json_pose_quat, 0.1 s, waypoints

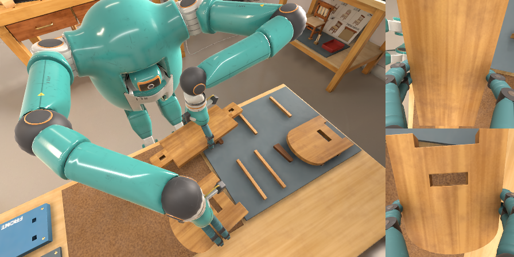R 624 -34 865, -3 17 -99, 98 17 0, 126, tips 0 -81 141, 12 82 141, -12 82 141. L 389 78 870, 1 0 -100, 99 17 1, 114, tips 0 65 147, 12 -66 147, -12 -65 147. Base. Camera 742 -77 1445, -54 21 -81, 45 89 -8
{"right": {"position": [0.624, -0.034, 0.865], "rotation": [0.067, -0.641, -0.763, -0.053], "gripper": 0.126, "thumb": [0.000, -0.081, 0.141], "index": [0.012, 0.082, 0.141], "middle": [-0.012, 0.082, 0.141]}, "left": {"position": [0.389, 0.078, 0.870], "rotation": [0.001, 0.644, 0.765, 0.003], "gripper": 0.114, "thumb": [0.000, 0.065, 0.147], "index": [0.012, -0.066, 0.147], "middle": [-0.012, -0.065, 0.147]}, "base": [0.000, 0.000, 0.000]}

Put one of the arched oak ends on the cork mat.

{"right": {"position": [0.624, -0.033, 0.889], "rotation": [0.093, -0.699, -0.706, -0.067], "thumb": [0.000, -0.049, 0.150], "index": [0.012, 0.057, 0.149], "middle": [-0.012, 0.054, 0.150]}, "left": {"position": [0.389, 0.078, 0.872], "rotation": [0.003, 0.638, 0.770, 0.003], "gripper": 0.099, "thumb": [0.000, 0.030, 0.148], "index": [0.012, -0.038, 0.151], "middle": [-0.012, -0.038, 0.151]}, "base": [0.000, 0.001, -0.001]}
